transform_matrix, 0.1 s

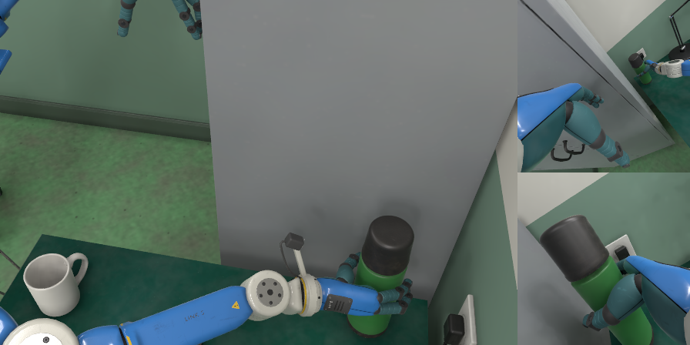R 862 -91 136, 61 73 -31, 77 -64 0, 76, tips 15 2 124, 21 91 125, 4 94 125. L 491 140 458, 0 0 -100, -100 0 0, 96, tips 15 12 123, 21 -106 124, 4 -106 125. Camera 659 -627 909, -1 71 -71, 100 2 0
right matrix: 0.199 0.767 0.611 0.862 0.236 -0.642 0.729 -0.091 0.951 -0.001 -0.308 0.136; gripper: 0.076; thumb: 0.015 0.002 0.124; index: 0.021 0.091 0.125; middle: 0.004 0.094 0.125
left matrix: 0.001 -1.000 -0.003 0.491 -1.000 -0.001 0.001 0.140 -0.001 0.003 -1.000 0.458; gripper: 0.096; thumb: 0.015 0.012 0.123; index: 0.021 -0.106 0.124; middle: 0.004 -0.106 0.125

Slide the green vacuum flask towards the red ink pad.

right matrix: 0.199 0.764 0.613 0.864 0.236 -0.645 0.727 -0.087 0.951 0.000 -0.308 0.136; gripper: 0.066; thumb: 0.015 0.008 0.124; index: 0.021 0.086 0.125; middle: 0.004 0.089 0.125
left matrix: 0.001 -1.000 -0.002 0.491 -1.000 -0.001 0.001 0.140 -0.001 0.002 -1.000 0.458
